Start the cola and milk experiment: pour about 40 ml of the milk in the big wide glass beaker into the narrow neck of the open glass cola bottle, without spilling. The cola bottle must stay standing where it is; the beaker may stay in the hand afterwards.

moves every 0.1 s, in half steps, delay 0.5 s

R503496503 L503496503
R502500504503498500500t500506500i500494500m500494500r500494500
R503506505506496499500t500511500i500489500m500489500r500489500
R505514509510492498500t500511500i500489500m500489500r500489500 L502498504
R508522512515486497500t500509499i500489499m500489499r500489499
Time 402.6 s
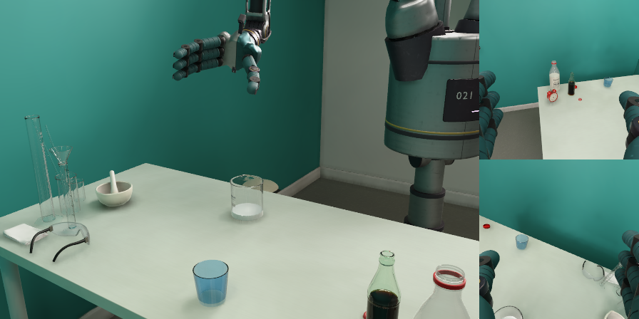C518 R485548596462530413409472530202t500381732i537616735m500616735r463616735e536413657 L701538529428516433432502573202t500620732i537383734m500383734r463383734e798418595

R509532515523482498500t500507499i500489499m500489499r500489499
R510540516525478498500t500506500i500489500m500489500r500489500
R510544516528476497500t500506500i500488500m500488500r500488500
R510548516531476497500t500508500i500487500m500487500r500487500
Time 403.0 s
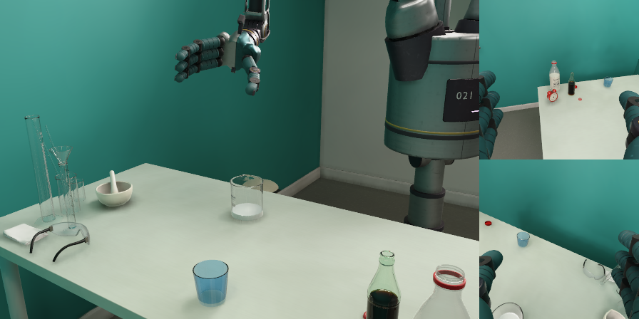C518 R485550597465534413408472526187t500391732i537606735m500606735r463606735e537412657 L701538529428516433432502573202t500620732i537383734m500383734r463383734e797418595

R511548515531478497500t500508500i500488500m500488500r500488500
R513550513531478497500t500509499i500495500m500495500r500495500
R512552510531478497500t500509499i500496500m500496500r500496500
R511554509531478497500t500510500
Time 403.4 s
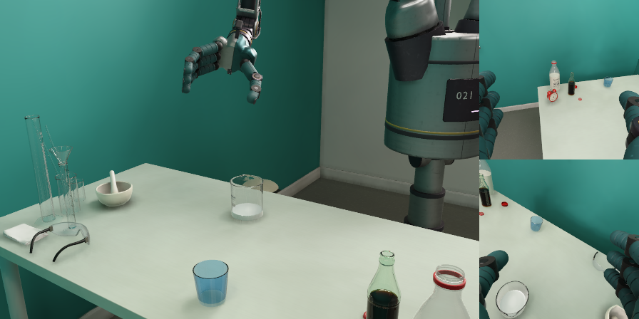C518 R487559599479549415405471507166t500398732i537593735m500593735r463593735e537412654 L701538530428516433432502573202t500620732i537383734m500383734r463383734e798418595

R512558507531476497500t500499500i500498500m500498500r500498500
R513560506531476497500t500504501i500496500m500496500r500496500
R513562503531478497500t500502500i500499500m500499500r500499500
R516566500533478498500t500505500i500498500m500498500r500498500
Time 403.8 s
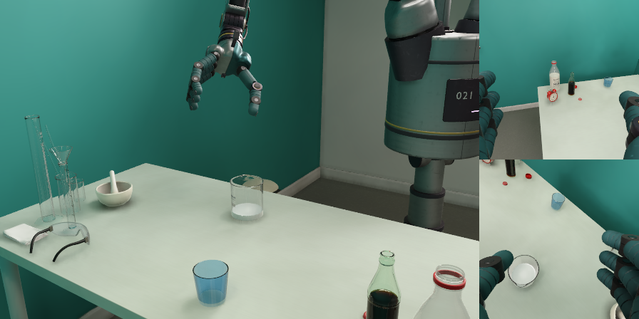C518 R490571602495566425405474484146t500408732i537582734m500582734r463582734e537412648 L701538529428516433432502573202t500620732i537383734m500383734r463383734e798418595

R515570497531476500500t500511500i500496500m500496500r500496500
R518576491530476499500t500504500i500501500m500501500r500501500
R516576490528480497500
R516572487524482499500
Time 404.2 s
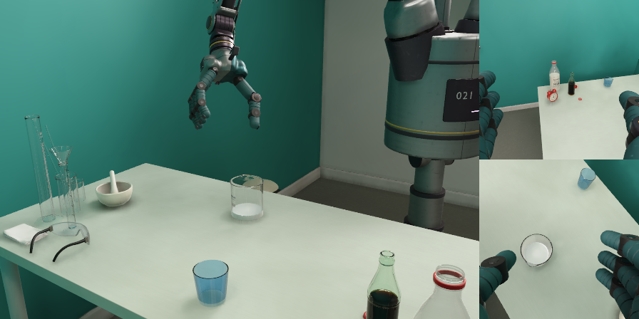C518 R493586603509580441409483463139t500412732i537579734m500579734r463579734e534417640 L701538530428516433432502573202t500620732i537383734m500383734r463383734e798418595

R513556490519486502500
R511536493512492502500 L502496504
R507516498506496502500t500499500
hold
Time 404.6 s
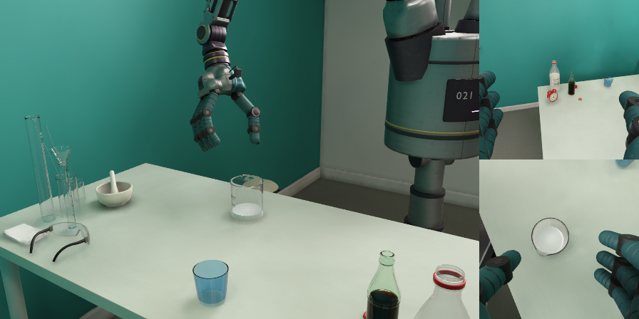C518 R496602602519590461416494446132t500419732i537579734m500579734r463579734e532426627 L701538529428516433432502573202t500620732i537383734m500383734r463383734e798418595

R504498501502500501500
R502496501
L502498501
hold
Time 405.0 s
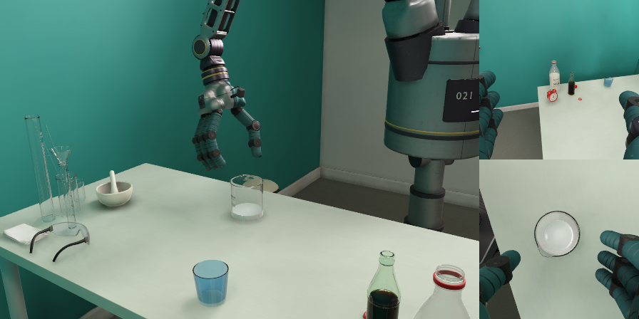C518 R497612601522593471421500439133t500418732i537580734m500580734r463580734e531433619 L701538529428516433432502573202t500620732i537383734m500383734r463383734e798418595

hold
hold
R503492505
R503492505
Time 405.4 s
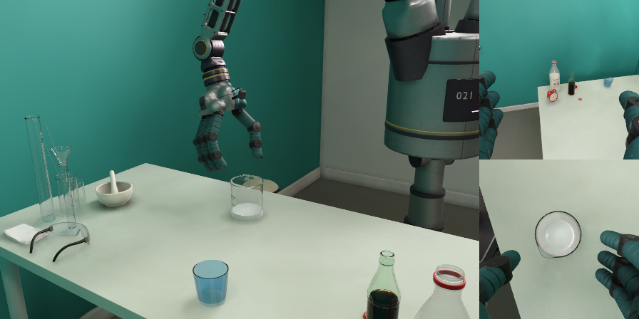C518 R498612600522593472421500439134t500418732i537580734m500580734r463580734e531433618 L701538529428516433432502573202t500620732i537383734m500383734r463383734e798418595

hold
hold
R506508499t500501500i500498500m500498500r500498500
R508520496i500499500m500499500r500499500
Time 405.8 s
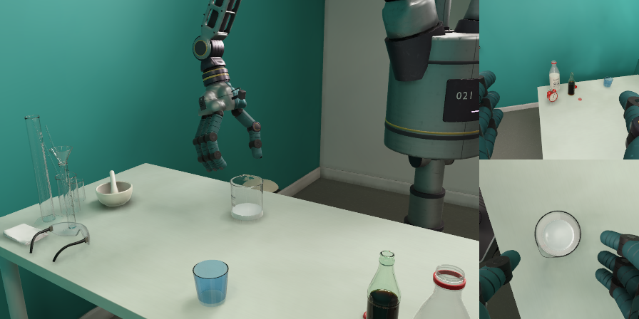C518 R498612601522593472421500439134t500418732i537580734m500580734r463580734e531433618 L701538529428516433432502573202t500620732i537383734m500383734r463383734e798418595

R515540489t500506500i500497500m500497500r500497500
R517556483t500502500
R522568479t500502500
R519572480t500507500i500495500m500495500r500495500
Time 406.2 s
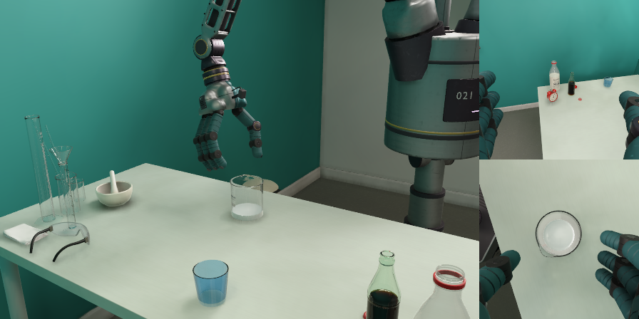C518 R498612601522593472421500439134t500418732i537580734m500580734r463580734e531433619 L701538529428516433432502573202t500620732i537383734m500383734r463383734e798418595

R519566480t500503499i500495500m500495500r500495500
R517556486t500505499i500492500m500492500r500492500
R513542487t500508500
R510534490i500495500m500495500r500495500
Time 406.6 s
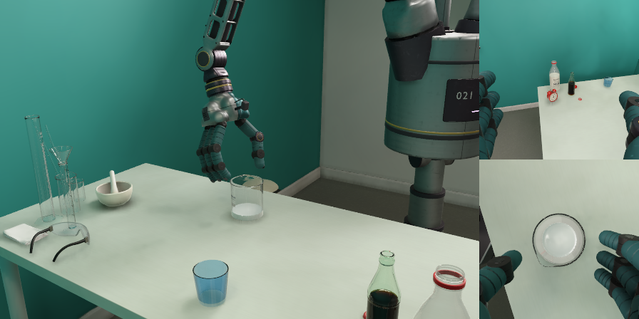C518 R501624597523593472421501439128t500421732i537577734m500577734r463577734e528442617 L701538529428516433432502573202t500620732i537383734m500383734r463383734e798418595

R508522494t500504500i500495500m500495500r500495500
R508514496t500501500i500499500m500499500r500499500
R503504500t500506500i500496500m500496500r500496500
Rt500502500i500498500m500498500r500498500
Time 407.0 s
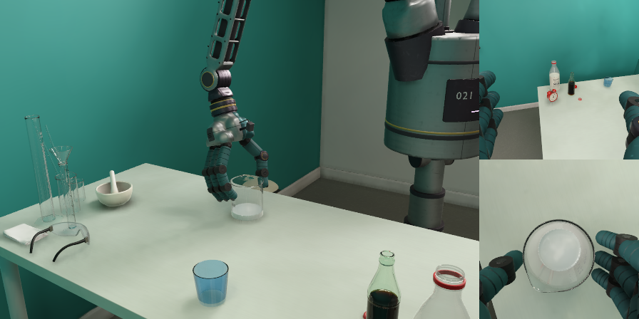C518 R504637593523593472421501439115t500426732i537570734m500570734r463570734e525452615 L701538529428516433432502573202t500620732i537383734m500383734r463383734e798418595

Rt500505500i500497500m500497500r500497500
Rt500502500
Rt500505500i500495500m500495500r500495500
Rt500505500i500495500m500495500r500495500
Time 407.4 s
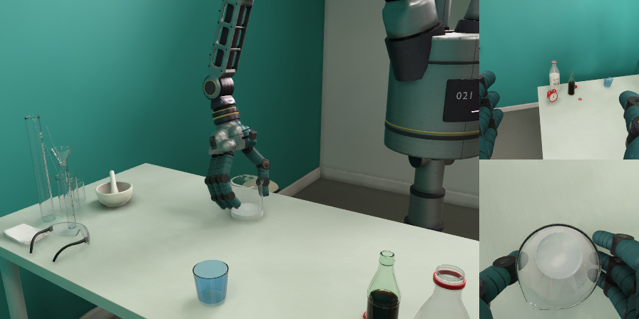C518 R505641592522593472421500439107t500431732i537567734m500567734r463567734e525456615 L701538529428516433432502573202t500620732i537383734m500383734r463383734e798418595

Rt500499500i500495500m500495500r500495500
Rt500499500i500495500m500501500r500495500
Ri500495500r500495500
Ri500495500r500495500
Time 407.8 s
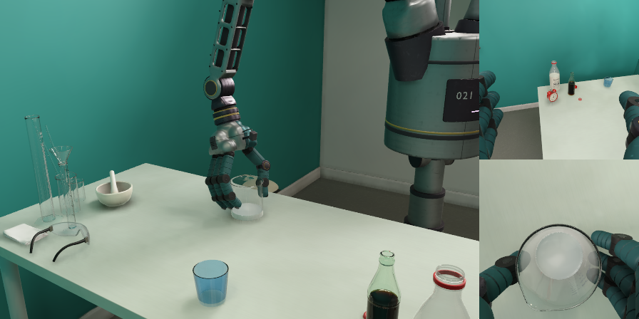C518 R505641592522593472421500439100t500435732i537564734m500564734r463564734e525455615 L701538529428516433432502573202t500620732i537383734m500383734r463383734e798418595

Ri500495500r500495500
Ri500495500r500495500
Ri500495500r500495500
Ri500495500r500501500
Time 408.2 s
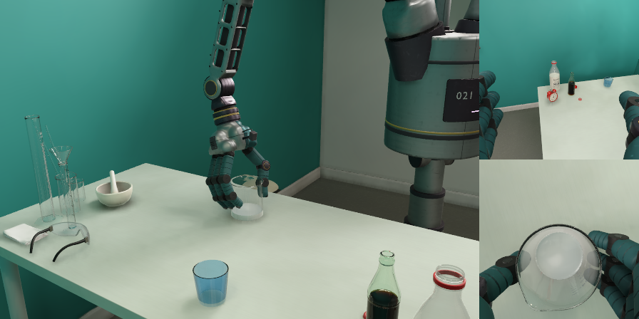C518 R505641592522593472421500439100t500435732i537558734m500563734r463558734e525455615 L701538529428516433432502573202t500620732i537383734m500383734r463383734e798418595

Ri500495500r500501500
Rt500508500i500498500m500496500r500497500
Rt500516498i500494499m500492500r500492499
Rt500522497i500491498m500489499r500489498
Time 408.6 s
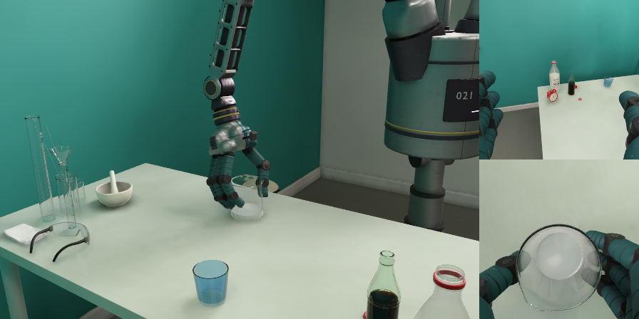C518 R505641592522593472421500439100t500435732i537552735m500563734r463553735e525455615 L701538529428516433432502573202t500620732i537383734m500383734r463383734e798418595

Ri500490498
Rt500521497i500488498m500489499r500488498
hold
Ri500489498
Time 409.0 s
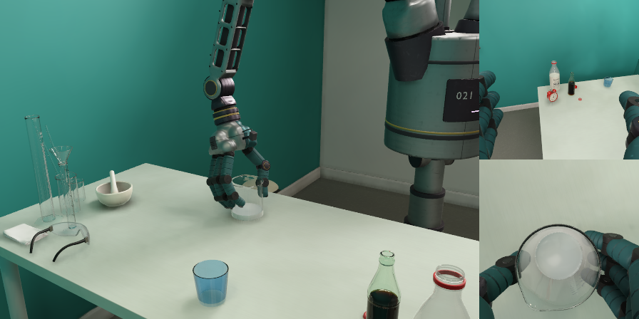C518 R505641592522593472421500439097t500436732i537551735m500561735r463553735e524455615 L701538529428516433432502573202t500620732i537383734m500383734r463383734e798418595

R502494501
R501486498
R499476494
R500462482500502500500
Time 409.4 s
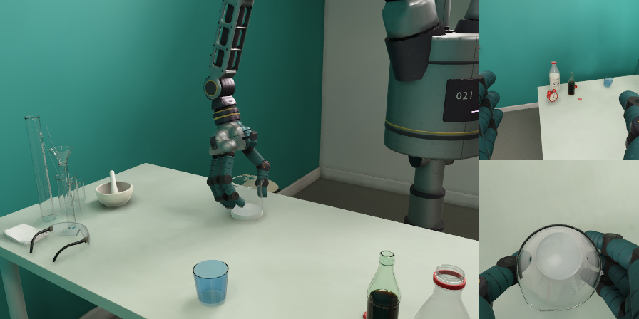C518 R505641592522593472421500439095t500437732i537550734m500561734r463552734e524455615 L701538529428516433432502573202t500620732i537383734m500383734r463383734e798418595

R500450469500504500500
R502444450500508500500
R502440434500510500500
R505442419498512499500
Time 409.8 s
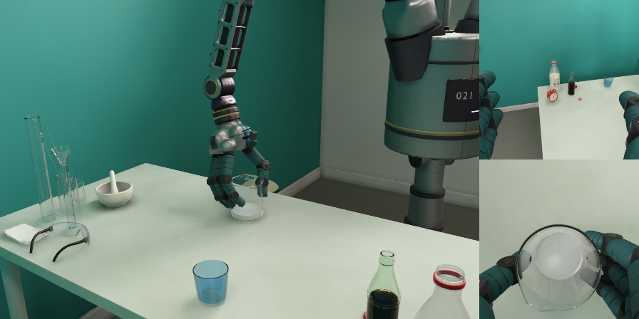C518 R505640591522593472421500439095t500437732i537550734m500561734r463552734e525454615 L701538529428516433432502573202t500620732i537383734m500383734r463383734e798418595

R503442412500514500500
R505446409501516498500e539468446
R506448407500516500500e540472448
R508452405500516500500
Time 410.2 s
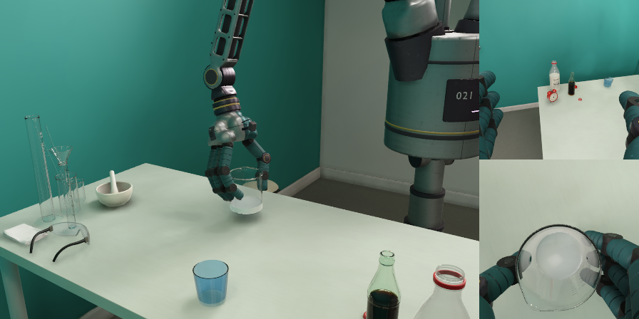C518 R505630581520593470417500444095t500437732i537550734m500561734r463552734e529445610 L701538529428516433432502573202t500620732i537383734m500383734r463383734e798418595

R508454405499518502500
R510454402497518500500
R512456404499520502500
R512458404499520502500
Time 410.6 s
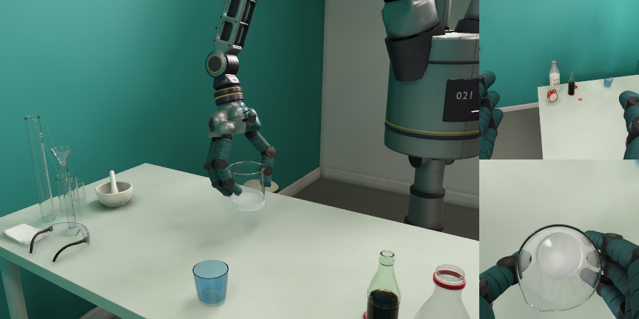C518 R506619561517593469411500454095t500437732i537550734m500561734r463552734e537437601 L701538529428516433432502573202t500620732i537383734m500383734r463383734e798418595

R514460401497520500500
R515462403497520500500
R516464402499522502500
R519464402499522502500
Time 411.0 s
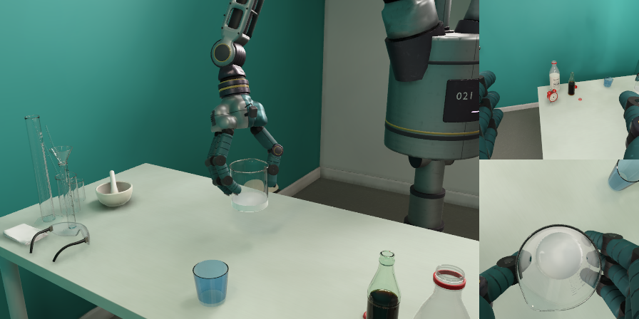C518 R507611541512594467406500467095t500437732i537550734m500561734r463552734e546431592 L701538529428516433432502573202t500620732i537383734m500383734r463383734e798418595

R520466400499524502500
R520468400499524502500e565504437
R524468401499524502500
R526470399497524503500
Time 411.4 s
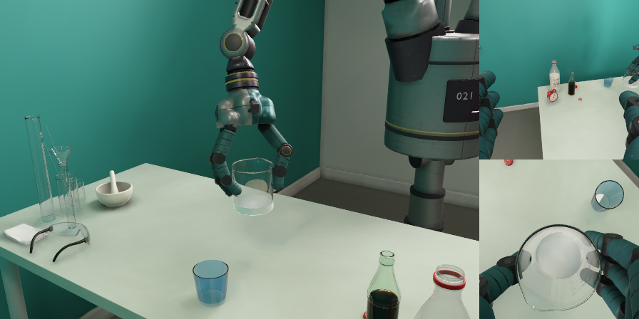C518 R510604519507593465402501483095t500437732i537550734m500561734r463552734e555428583 L701538529428516433432502573202t500620732i537383734m500383734r463383734e798418595

R526474399495524506500
R529476402492524509500
R529478402490526512500 L502496504
R530480403487526515500
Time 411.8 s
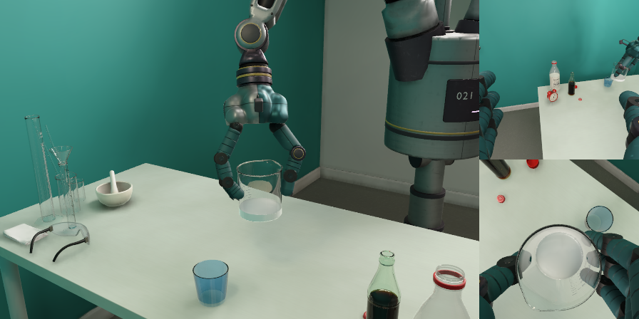C518 R514598498501594465400502500095t500437732i537550734m500561734r463552734e569429570 L701538529428516433432502573202t500620732i537383734m500383734r463383734e798418595

R532484407485524519500
R533488413482522522500
R531490422481520523500
R531492430483518524500
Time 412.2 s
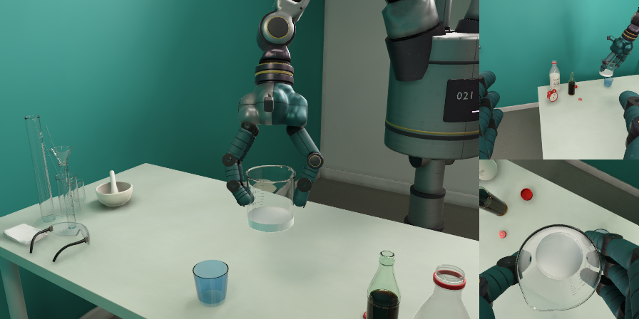C518 R520594476491592462402498519095t500437732i537550734m500561734r463552734e582430560 L701538529428516433432502573202t500620732i537383734m500383734r463383734e798418595

R529492436484518526500
R532496439484516526500
R534498443484516526500e531556466
R534500445483514527500e549564460
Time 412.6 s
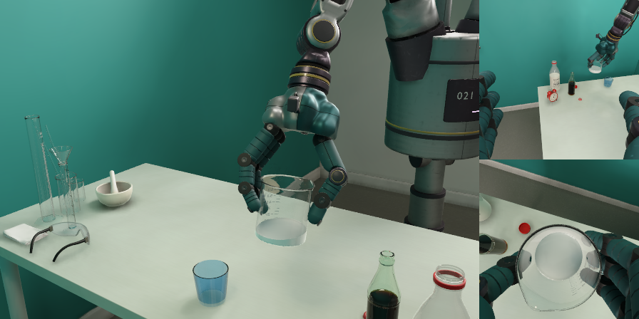C518 R525592456472585455408488536095t500437732i537550734m500561734r463552734e593433554 L701538529428516433432502573202t500620732i537383734m500383734r463383734e798418595

R538502451484512529500
R535506461486508527500
R535506467487506525500
R531506479490506525500
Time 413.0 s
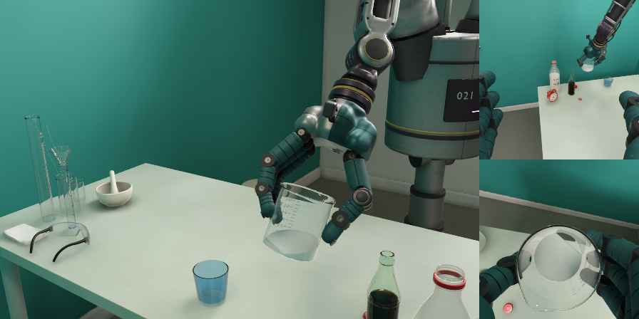C518 R531592443451573452417477550095t500437732i537550734m500561734r463552734e598440549 L701538529428516433432502573202t500620732i537383734m500383734r463383734e798418595

R531506481491504521500
R525508489493502518500
R523506491493500515500
R519504495495500512500
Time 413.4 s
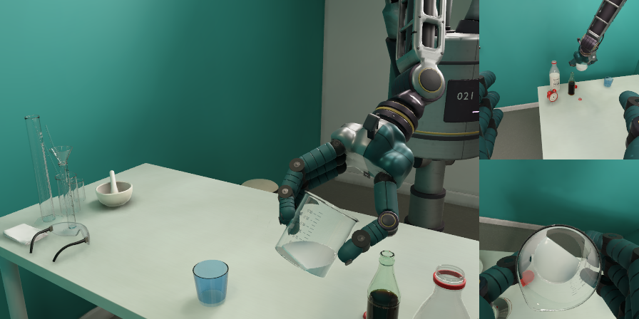C518 R538593433435558450426468559095t500437732i537550734m500561734r463552734e610453542 L701538529428516433432502573202t500620732i537383734m500383734r463383734e797418595

R518502497495500509500
R514500499496500507500
R513500500
R507498501499500504500
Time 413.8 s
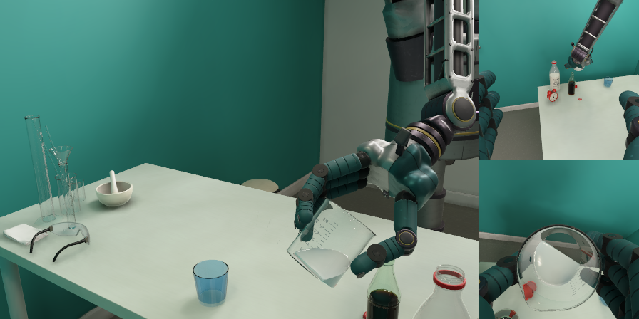C518 R543595429427547449432462563095t500437732i537550734m500561734r463552734e619464538 L701538529428516433432502573202t500620732i537383734m500383734r463383734e797418595

hold
hold
R500494503
hold
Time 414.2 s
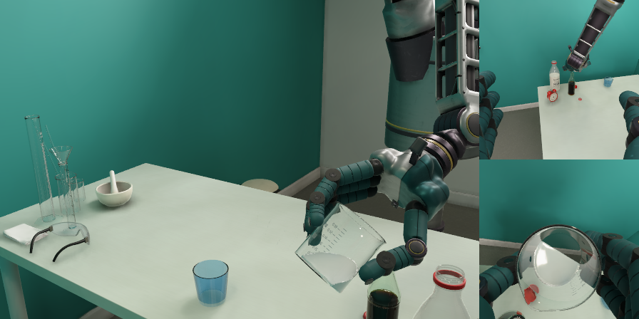C518 R546596428425542449434460564095t500437732i537550734m500561734r463552734e622469537 L701538529428516433432502573202t500620732i537383734m500383734r463383734e797418595

hold
hold
R505494504499500502500
R505494504497500503500
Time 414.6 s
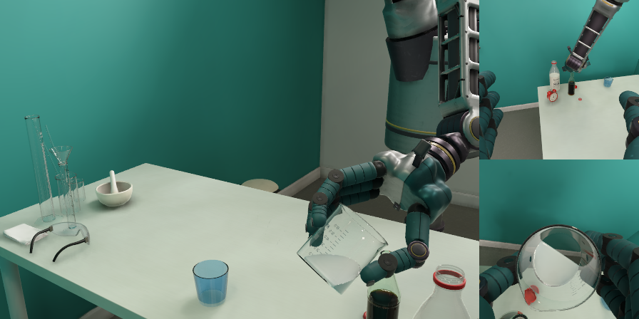C518 R546596427424541449435459564095t500437732i537550734m500561734r463552734e623470537 L701538529428516433432502573202t500620732i537383734m500383734r463383734e798418595

R506494505498500506500
R506492505496500507500
R507492504497500510500
R506492505495500512500
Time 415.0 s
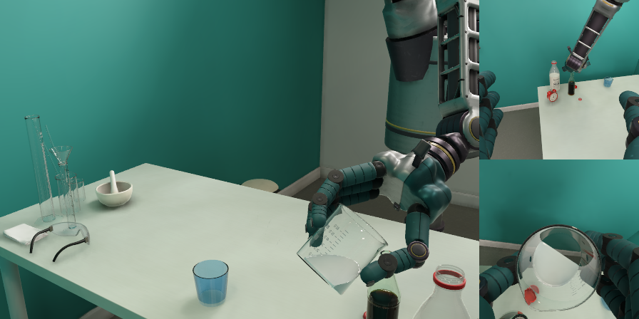C518 R547596427424541449435459564095t500437732i537550734m500561734r463552734e623470537 L701538529428516433432502573202t500620732i537383734m500383734r463383734e798418595

R508494506494500513500
R511494506494500513500
R511494506494500513500
R509494505494500513500
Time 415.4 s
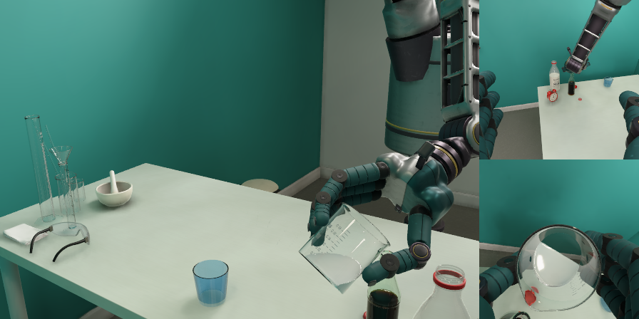C518 R548596428423536448437457565095t500437732i537550734m500561734r463552734e625473536 L701538529428516433432502573202t500620732i537383734m500383734r463383734e797418595

R506494505494500513500
R506496505495500512500
R505496507495500512500
R506496505495500512500
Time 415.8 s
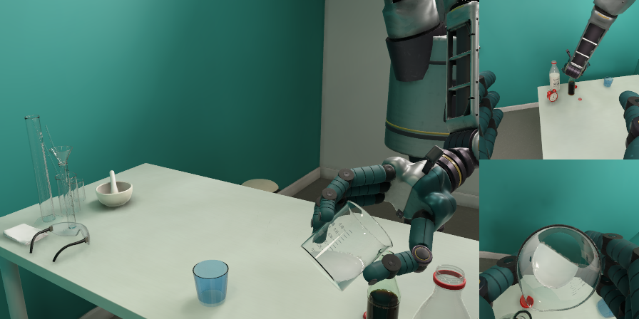C518 R549596428420527447441454566095t500437732i537550734m500561734r463552734e630479536 L701538529428516433432502573202t500620732i537383734m500383734r463383734e797418595

R506496505495500512500
R506496505495500509500
R502494504496500507500
R502496504498500506500
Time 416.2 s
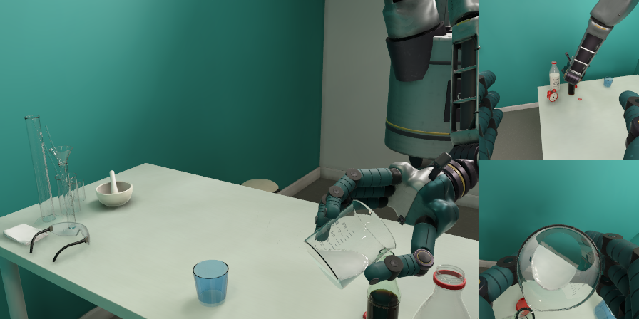C518 R550596429418518446445451568095t500437732i537550734m500561734r463552734e633485536 L701538529428516433432502573202t500620732i537383734m500383734r463383734e797418595

hold
hold
R500494503499498502500
hold
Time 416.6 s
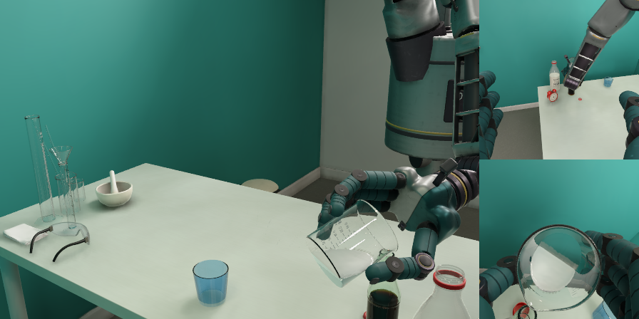C518 R551596429417512446448450569095t500437732i537550734m500561734r463552734e635491536 L701538529428516433432502573202t500620732i537383734m500383734r463383734e797418595

hold
hold
hold
hold
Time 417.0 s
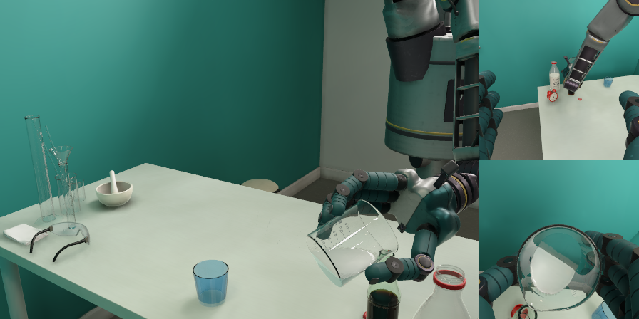C518 R551595429417510446449449569095t500437732i537550734m500561734r463552734e635493536 L701538529428516433432502573202t500620732i537383734m500383734r463383734e797418595

hold
R503494503499502502500
R503494503499502504500
R502494504499500504500
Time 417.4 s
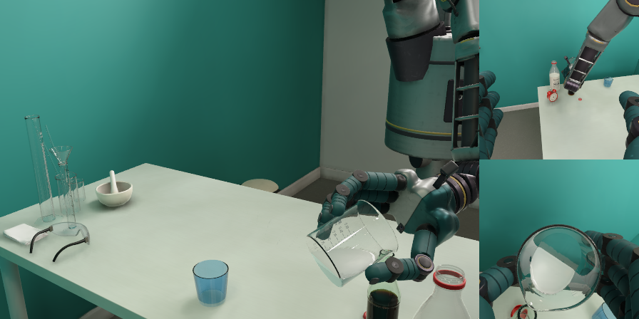C518 R551596429417509445449449569095t500437732i537550734m500561734r463552734e635493536 L701538529428516433432502573202t500620732i537383734m500383734r463383734e798418595

R501492506498500506500
hold
R503494503497500503500
R502494501497500503500
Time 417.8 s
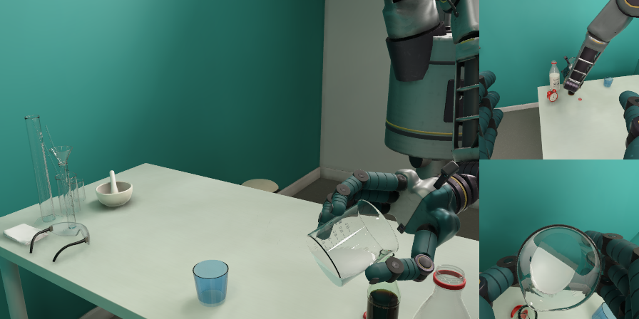C518 R551596429416508446450449570095t500437732i537550734m500561734r463552734e635494536 L701538529428516433432502573202t500620732i537383734m500383734r463383734e798418595

hold
R502494504500500503500
hold
R502492504499498502500
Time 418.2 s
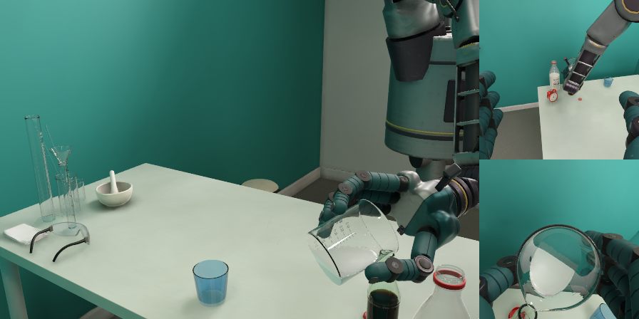C518 R551595429416505446451449571095t500437732i537550734m500561734r463552734e636496537 L701538529428516433432502573202t500620732i537383734m500383734r463383734e797418595

R500492503497498503500
hold
hold
R502494504499502502500
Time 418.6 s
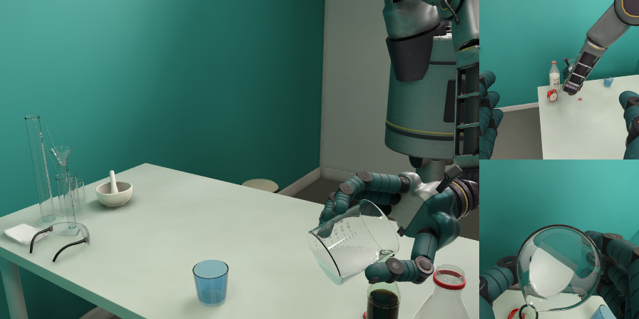C518 R552595429416504446452448571095t500437732i537550734m500561734r463552734e636498537 L701538529428516433432502573202t500620732i537383734m500383734r463383734e797418595

R502494504
R503494503499500502500
hold
hold
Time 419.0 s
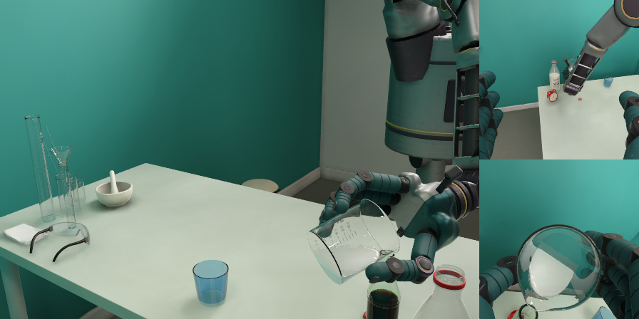C518 R552595429416503445452448571095t500437732i537550734m500561734r463552734e636499537 L701538529428516433432502573202t500620732i537383734m500383734r463383734e798418595

R500492503500500503500
hold
R502494504499500502500
R502494504497500503500
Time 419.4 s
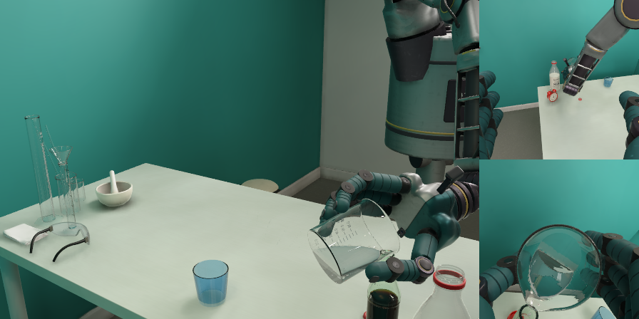C518 R552595429416502446453448571095t500437732i537550734m500561734r463552734e637500537 L701538529428516433432502573202t500620732i537383734m500383734r463383734e797418595

hold
hold
hold
R500492503499500502500
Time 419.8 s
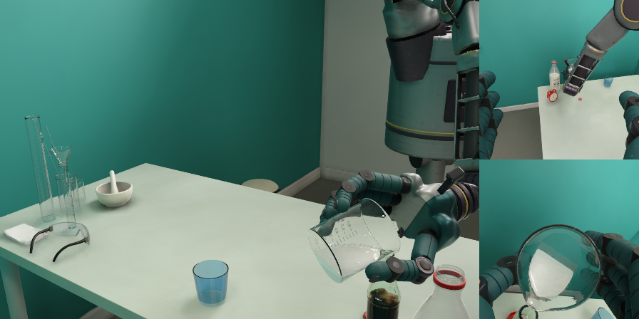C518 R552595429416501446454447571095t500437732i537550734m500561734r463552734e637500537 L701538529428516433432502573202t500620732i537383734m500383734r463383734e798418595

hold
R502494504500500503500
hold
R502494504499500502500
